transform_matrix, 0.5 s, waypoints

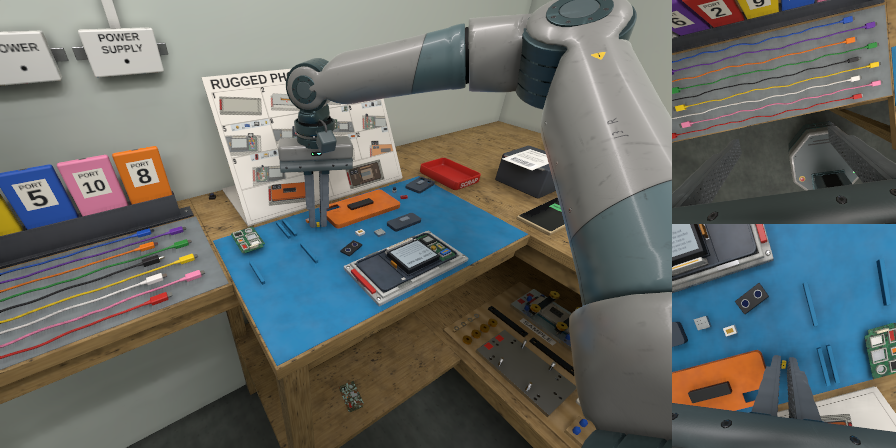R 642 -271 16, 0 0 -100, 36 93 0, 11. L 554 249 227, 0 0 -100, 0 -100 0, 128. Base. Head -28 34. Camera 133 -42 384, 73 -39 -56, -47 -88 0
right matrix: -0.934 0.358 0.001 0.642 0.358 0.934 0.002 -0.271 0.000 0.002 -1.000 0.016; gripper: 0.011
left matrix: 1.000 0.001 -0.002 0.554 0.001 -1.000 0.001 0.249 -0.002 -0.001 -1.000 0.227; gripper: 0.128
base: 0.000 0.000 0.000
head: -0.488 0.594

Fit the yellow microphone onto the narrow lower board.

right matrix: -0.930 0.366 0.000 0.642 0.366 0.930 0.002 -0.270 0.001 0.002 -1.000 0.031; gripper: 0.000
left matrix: 1.000 0.001 -0.001 0.554 0.001 -1.000 0.001 0.249 -0.001 -0.001 -1.000 0.226
